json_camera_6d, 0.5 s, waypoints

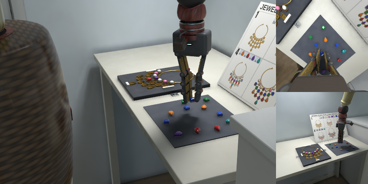R 152 6 975, 7 92 39, 89 12 -44, 14. Camera 1246, -6 -92 -39
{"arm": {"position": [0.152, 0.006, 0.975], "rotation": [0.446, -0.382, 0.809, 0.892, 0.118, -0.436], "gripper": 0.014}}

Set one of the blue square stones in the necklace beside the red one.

{"arm": {"position": [0.071, -0.071, 1.151], "rotation": [0.461, -0.380, 0.802, 0.885, 0.133, -0.446], "gripper": 0.000}}
